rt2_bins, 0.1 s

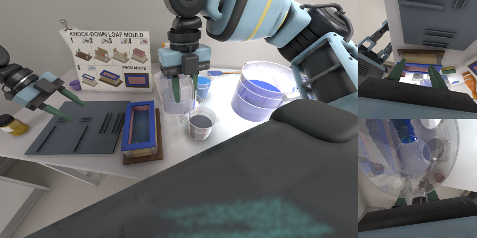R 361 -167 262, -18 4 -98, -13 -99 -2, 35. L 541 160 178, -28 -45 -85, 84 -54 1, 59. Base. Head -26 52. Camera 121 -33 504, 56 -27 -78, -44 -90 0

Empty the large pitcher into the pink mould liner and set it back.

0 130 113 128 128 117 139 196 128 128 128 128 128 128 118 128 128 128 128 128
